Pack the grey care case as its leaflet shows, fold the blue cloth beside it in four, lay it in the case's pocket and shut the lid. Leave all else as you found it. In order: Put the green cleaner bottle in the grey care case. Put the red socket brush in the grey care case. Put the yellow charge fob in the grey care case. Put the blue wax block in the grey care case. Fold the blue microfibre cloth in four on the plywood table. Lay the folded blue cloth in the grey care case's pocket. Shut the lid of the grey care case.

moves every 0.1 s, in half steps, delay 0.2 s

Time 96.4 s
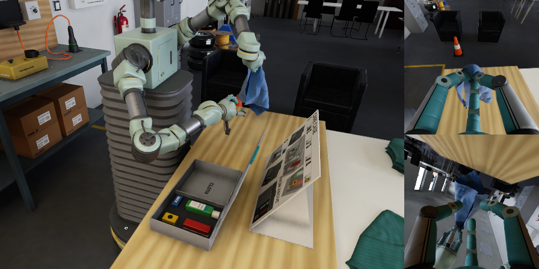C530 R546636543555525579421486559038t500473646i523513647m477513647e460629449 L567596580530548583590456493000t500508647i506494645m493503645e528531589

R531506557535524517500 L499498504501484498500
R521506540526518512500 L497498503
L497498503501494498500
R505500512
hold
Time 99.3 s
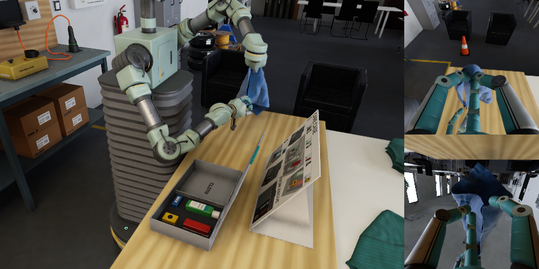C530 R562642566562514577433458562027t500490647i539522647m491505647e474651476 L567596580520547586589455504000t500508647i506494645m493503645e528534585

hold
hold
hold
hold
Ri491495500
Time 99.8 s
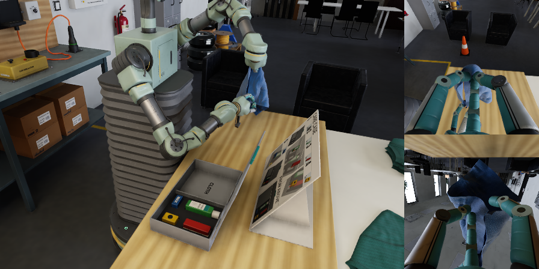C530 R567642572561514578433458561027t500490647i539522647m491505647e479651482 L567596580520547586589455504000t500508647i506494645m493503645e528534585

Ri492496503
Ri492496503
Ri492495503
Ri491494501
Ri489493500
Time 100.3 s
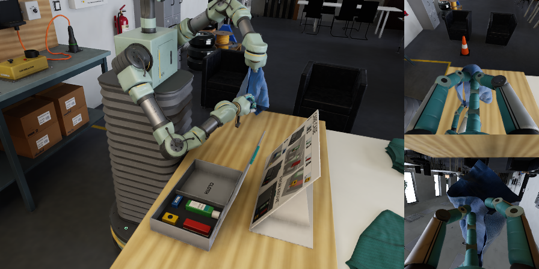C530 R567642571561514578433458561021t500490647i531518650m491505647e479651482 L567596580520547586589455504000t500508647i506494645m493503645e528534585

Ri488493499
Ri487493498
Ri487493497
Ri491495497
hold
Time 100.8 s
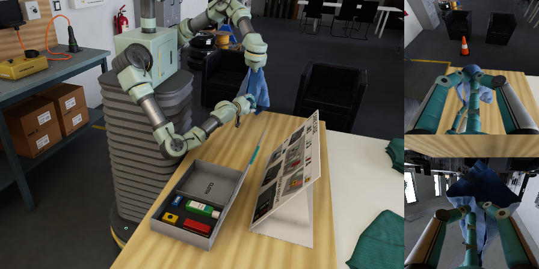C530 R567642571561514578433458561008t500490647i514508649m491505647e479651482 L567596580520547586589455504000t500508647i506494645m493503645e528534585

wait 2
Rt500503500i496498499m503499500
Rt500506500i494496499m505497500
hold
Rt500507499i497498498m506497499
Rt500504498i495496497
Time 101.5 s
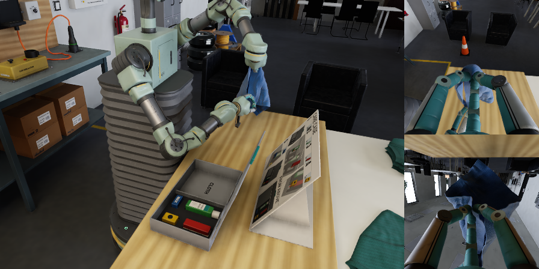C530 R567642571561514578433458561002t500492648i509506649m493504648e479651482 L567596580520547586589455504000t500508647i506494645m493503645e528534585

Rt500514492i482489489m515492490
Rt500524484i469481476m528484477
Rt500533475i459475460m537479462
L497498503499500502500
R492494498496502505500i460476461 L493498502495504509500
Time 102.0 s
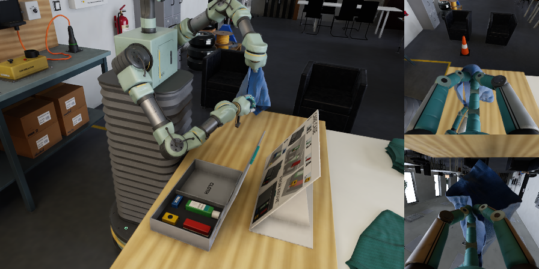C530 R567642571561514578433458561000t500493648i508506649m494503648e479651482 L567596580520547586589455504000t500508647i506494645m493503645e528534585

R483490488491502510500 L487500502490508518500
R465480472483500520500e508468461 L474502503479518533500
R446470456474500532500e515442438 L461504505468528551500
R430462443467502540500e524416422 L450508506460540563500
R421460436461502545500 L444510506454550569500
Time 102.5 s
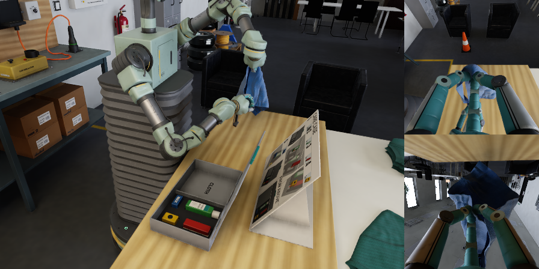C530 R564640569561522576436457563000t500494648i508506649m494503648e479650480 L564596579518554582594466501000t500508647i506494645m493503645e529533588

R417456429460504548500 L443512508450558568500
R414454426458504550500 L443516510447562565500
R414450426458506550500 L443518510445566558500
R413448428456506549500 L443524508444570554500
R414442432456506549500 L442528505442574547500
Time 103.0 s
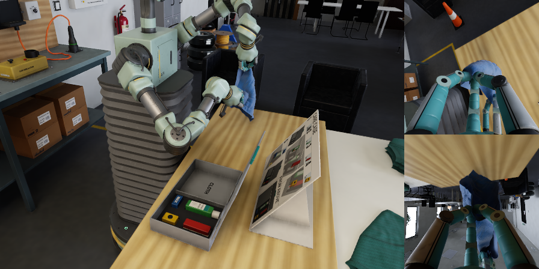C530 R549634555550556566450457575000t500494648i508506649m494503648e484631465 L554600579512583554595506471000t500508647i506494645m492504645e536530612

R415438436456506549500 L441532501440576540500
R416436441456506549500 L439536496438578533500
R418436446456508547500 L438536491437580527500
R423438451456508547500 L437536487437578521500
R427440459457508543500 L438532483437576514500
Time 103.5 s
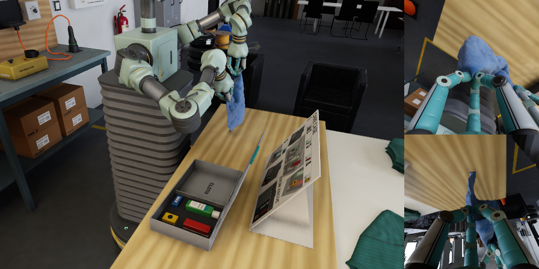C530 R532624542530585543467467588000t500494648i508506649m494503648e491604457 L543607578502599514565509425000t500508647i505494645m492504645e544541638

R439448467464506537500 L446528484447562509500
R453460477470506529500 L459520485457548504500
R471474487 L474512490473530500500
R483486493491502510500
hold
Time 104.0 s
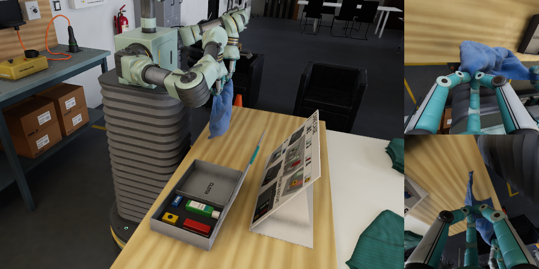C530 R520615534508598519478483596000t500494648i508506649m494503648e497582459 L533613574493597479527482405000t500508647i504494644m492504645e547557655

L494498498
R496498499
hold
hold
hold
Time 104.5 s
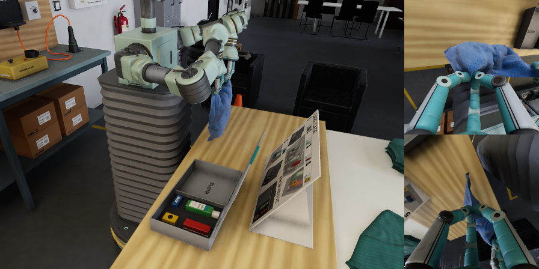C530 R519614533505598517479485597000t500494648i508506649m494503648e497579460 L532614574492597475522477405000t500508647i504494644m492504645e547560657

hold
R499500498 L497498497
hold
hold
hold
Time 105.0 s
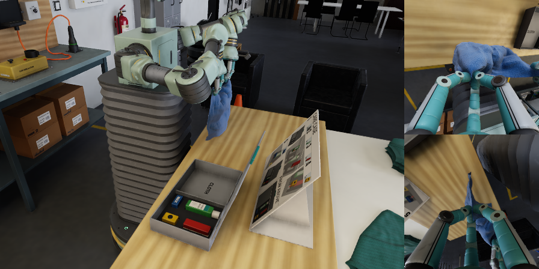C530 R519614533506598517479485597000t500494648i508506649m494503648e497579460 L532614574492597475522478405000t500508647i504494644m492504645e547560657

hold
L498498501
hold
hold
hold
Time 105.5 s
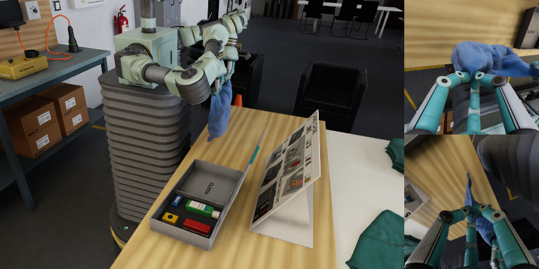C530 R519614533506598517479485597000t500494648i508506649m494503648e497579460 L532614573492597475522478405000t500508647i504494644m492504645e547560657

hold
hold
hold
hold
R505508497 L507508498
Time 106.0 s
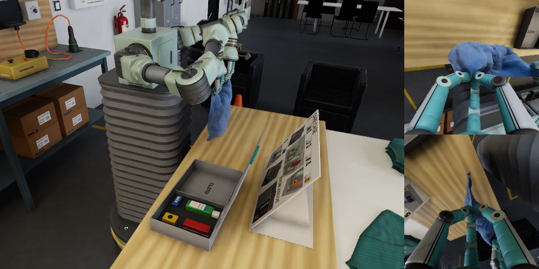C530 R519614533506598517479485597000t500494648i508506649m494503648e497579460 L532614573492597475522478405000t500508647i504494644m492504645e547560657

R517520493 L520520496
R539540483 L543540490
R562556475500498500500 L563558484
R580568470 L582572477
R592576467 L592578472
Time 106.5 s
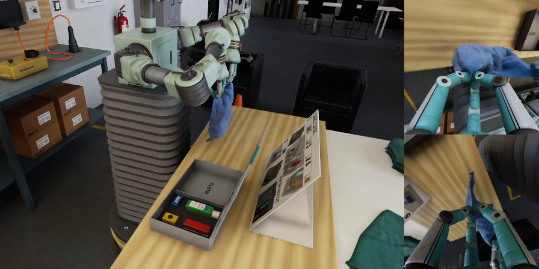C530 R522618531505598517479485597000t500494648i508506649m494503648e497581460 L535617573492597475522477405000t500508647i504494644m492504645e548562657

R598578467 L599578470
R600578466 L602578468
R602576466 L602578468
R602576466 L602578468
R600574468 L600574468
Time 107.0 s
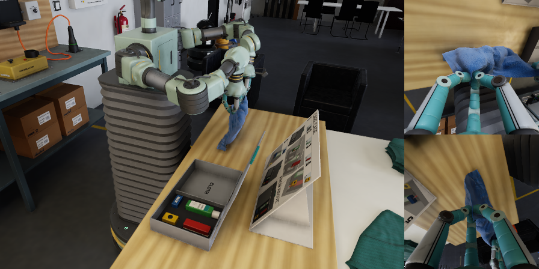C530 R541633525505598517478485596000t500494648i508506649m494503648e497588460 L554633567491597475522478405000t500508647i504494644m492504645e551571652

R593570468 L595570470
R577556473 L577556475
R556542482 L555542483
R531524488 L530524490
hold
